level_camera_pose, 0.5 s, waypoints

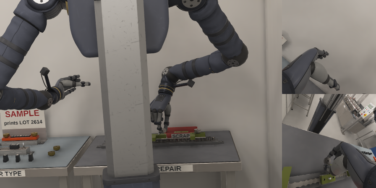R 57 446 1780, 0 100 0, -56 0 -83, 10, tips 15 29 124, 15 65 125, 6 44 64, -9 41 57, -21 40 52. L -252 249 1864, 89 -6 45, 45 11 -88, 96, tips 15 12 123, 21 -106 124, 4 -106 125, -13 -107 122, -28 -104 102. Camera 527, -1 17 99, 100 6 0
R514612695500600500444500417010t500500500i500500500m500500500r500500500l500500500 L437562716589494545545511412096t500500500i500500500m500500500r500500500l500500500

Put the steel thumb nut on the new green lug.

R510612709500600500467500406000t501515496i502484495m500501499r499503498l500502499
